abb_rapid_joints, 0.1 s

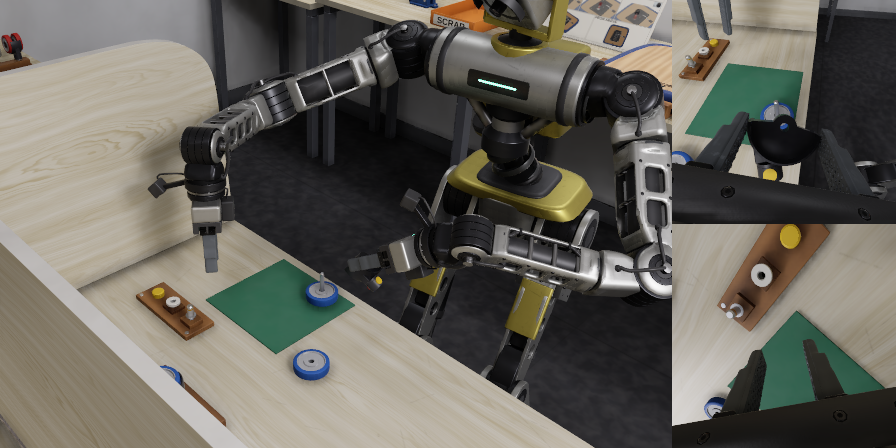R joints 61 42 -52 73 -112 91 68, 554 -297 95, 12 12 -99, -71 -68 -16, 38. L joints 43 28 -55 104 84 -56 129, 414 -57 123, 3 -85 -53, -97 10 -20, 68. Torso joints 355. Camera 1272 494 835, -68 -50 -53, -60 80 2
T_ROB_R: MoveAbsJ [61.4,42.3,-52.0,73.4,-111.7,91.3,68.5], vmax, fine, tool0;
T_ROB_R: g_MoveTo 38.1;
T_ROB_L: MoveAbsJ [43.3,28.1,-54.9,103.5,83.7,-55.7,129.2], vmax, fine, tool0;
T_ROB_L: g_MoveTo 68.4;
Set_torso [355.1];

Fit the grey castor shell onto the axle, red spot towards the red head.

T_ROB_R: MoveAbsJ [64.0,40.9,-56.0,67.3,-119.2,88.1,62.9], vmax, fine, tool0;
T_ROB_L: MoveAbsJ [50.4,24.4,-60.1,101.5,77.9,-61.2,139.6], vmax, fine, tool0;
T_ROB_L: g_MoveTo 56.0;
